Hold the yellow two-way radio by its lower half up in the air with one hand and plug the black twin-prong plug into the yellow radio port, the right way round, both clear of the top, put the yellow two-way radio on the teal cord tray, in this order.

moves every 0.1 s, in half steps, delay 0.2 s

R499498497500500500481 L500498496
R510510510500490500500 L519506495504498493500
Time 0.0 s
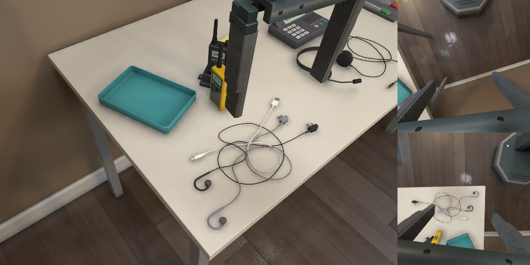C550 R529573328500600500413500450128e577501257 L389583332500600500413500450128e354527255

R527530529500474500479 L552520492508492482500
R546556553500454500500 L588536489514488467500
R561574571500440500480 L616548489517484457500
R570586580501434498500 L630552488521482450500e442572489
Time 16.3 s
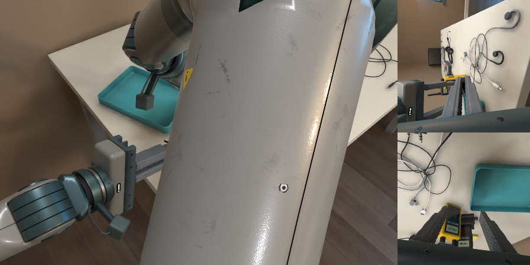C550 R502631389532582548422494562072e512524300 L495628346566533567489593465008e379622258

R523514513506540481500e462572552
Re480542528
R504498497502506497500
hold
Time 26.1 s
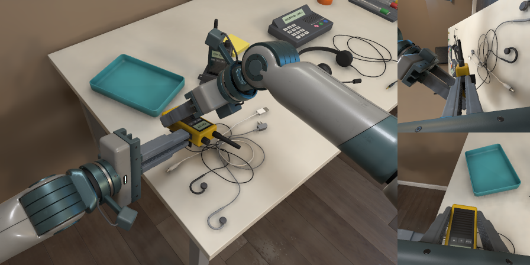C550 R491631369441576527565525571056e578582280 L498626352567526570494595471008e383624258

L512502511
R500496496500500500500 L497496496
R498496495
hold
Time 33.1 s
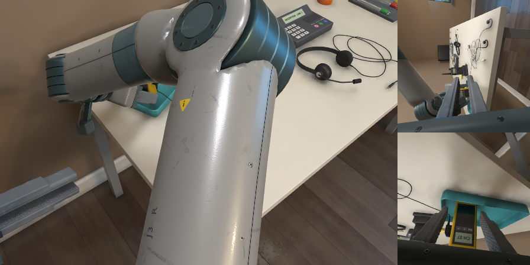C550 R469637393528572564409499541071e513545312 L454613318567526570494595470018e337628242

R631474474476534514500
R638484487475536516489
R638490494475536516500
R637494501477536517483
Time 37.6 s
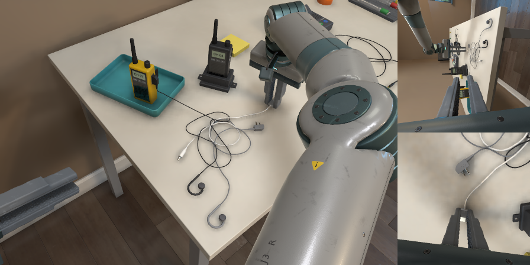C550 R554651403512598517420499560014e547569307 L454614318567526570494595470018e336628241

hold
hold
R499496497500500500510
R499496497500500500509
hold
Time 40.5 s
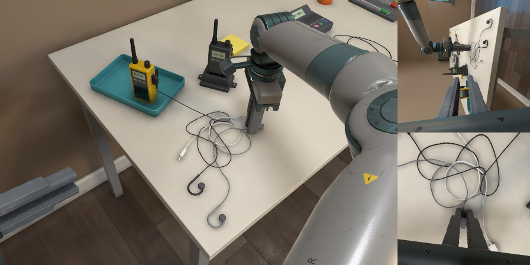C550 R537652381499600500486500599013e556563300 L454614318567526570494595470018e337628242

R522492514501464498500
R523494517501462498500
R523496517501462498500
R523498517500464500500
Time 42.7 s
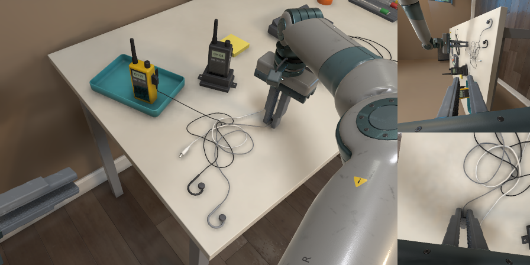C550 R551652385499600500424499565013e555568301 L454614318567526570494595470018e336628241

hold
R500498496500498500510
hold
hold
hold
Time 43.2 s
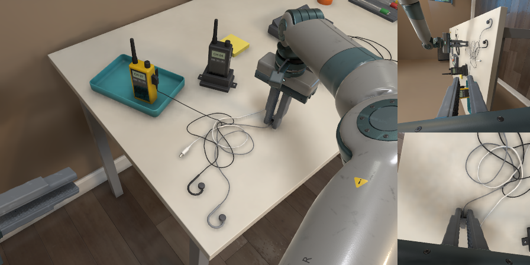C550 R551652385499600500423500564023e555568301 L454614318567526570494595470018e336628241

R500480496
R500450496
R499420481
R499406456
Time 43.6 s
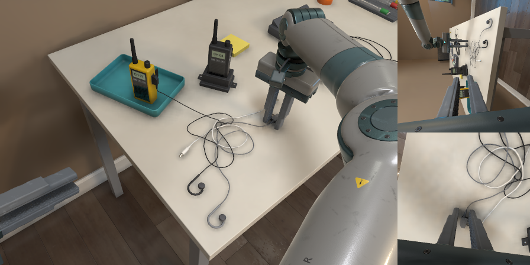C550 R551648385499600500423499564023e556567300 L455614318567526570494595470018e337628242

R501408428500500500522e565488440
R504420406e582514427
R503432399e581534424
R502442402e569550433
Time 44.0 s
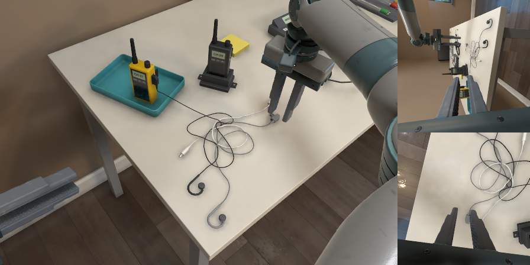C550 R551634375499600501423499564045e567565290 L454613318567526570494595471018e336628241

R499456424498500499500
R498474453
hold
hold
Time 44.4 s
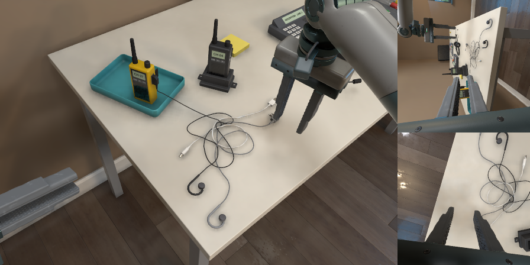C550 R552626362500600501423499564045e577573281 L454614318567526570494595470018e336628241

R500498496
L500498496
hold
hold
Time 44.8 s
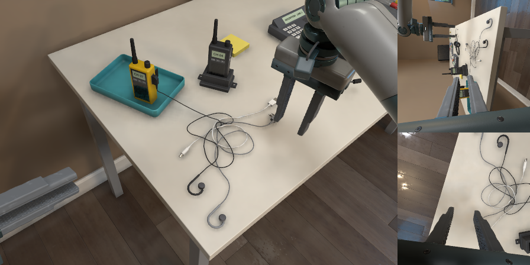C550 R552626361500600500423500564045e577573281 L454614318567526570494595470018e336628242

hold
hold
hold
hold
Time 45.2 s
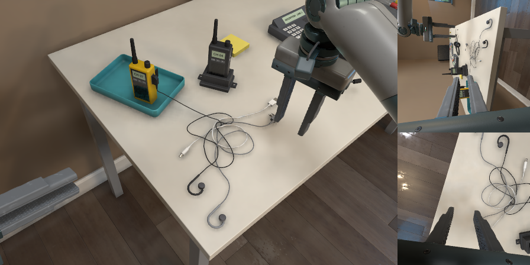C550 R552626361500600500423500564045e577573281 L454614318567526570494595470018e336628241

hold
hold
hold
hold
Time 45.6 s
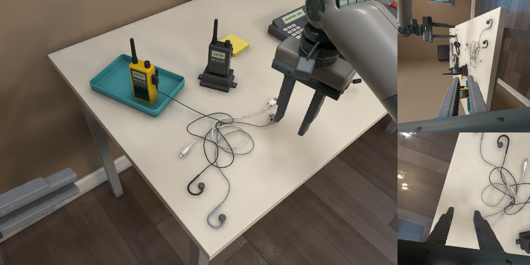C550 R552626361500600500423500564045e577573281 L454614318567526570494595470018e336628241

done
